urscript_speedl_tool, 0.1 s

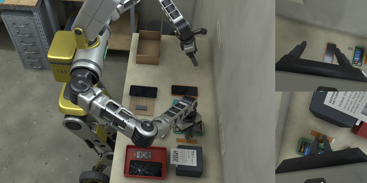R 249 1236 681, 12 97 -23, -87 -1 -49, 15. L 304 1102 1072, 43 90 -4, -9 0 -100, 95. Base. Camera 1286, 0 79 61, 100 0 0

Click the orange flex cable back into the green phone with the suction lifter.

speedl(in_tool([-0.018, -0.001, 0.067, 0.00, 0.00, 0.00]), a=5) # right
rq_move(255) # right
speedl(in_tool([0.000, 0.000, 0.000, 0.00, 0.00, 0.00]), a=5) # left
rq_move(34) # left
set_base([0.000, 0.000, 0.00])
